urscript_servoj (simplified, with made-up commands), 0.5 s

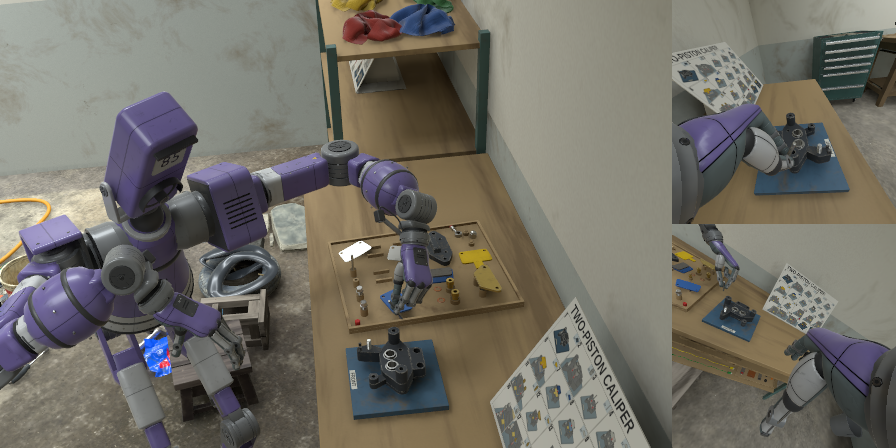R joints 130 42 -65 111 -88 82 -156, 481 -54 1089, 0 1 -100, 67 74 0, 96, tips 15 -12 123, 21 106 124, 4 106 125, -13 107 122. L joints -40 86 75 99 122 -57 -10, 461 383 949, -7 -45 -89, -97 25 -5, 0, tips 15 -38 124, 16 -54 126, 6 -45 64, -10 -42 58. Torso joints 343. Base. Camera 1479 -371 2014, -71 43 -55, 56 83 -7
right: servoj([2.2614, 0.7333, -1.1282, 1.9413, -1.5439, 1.4267, -2.7167])
right: rq_move(0)
right: set_thumb([0.015, -0.012, 0.123])
right: set_index([0.021, 0.106, 0.124])
right: set_middle([0.004, 0.106, 0.125])
right: set_ring([-0.013, 0.107, 0.122])
left: servoj([-0.7032, 1.4961, 1.3026, 1.7351, 2.1265, -0.9937, -0.1708])
left: rq_move(255)
left: set_thumb([0.015, -0.038, 0.124])
left: set_index([0.016, -0.054, 0.126])
left: set_middle([0.006, -0.045, 0.064])
left: set_ring([-0.010, -0.042, 0.058])
set_torso([0.343])
set_base([0.000, 0.000, 0.0000])

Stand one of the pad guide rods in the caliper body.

left: servoj([-0.7344, 1.5157, 1.2426, 1.9042, 1.7876, -0.5321, 0.7109])
left: set_thumb([0.017, -0.045, 0.122])
left: set_index([0.017, -0.046, 0.123])
left: set_ring([-0.010, -0.041, 0.058])
set_base([0.000, 0.000, -0.0001])
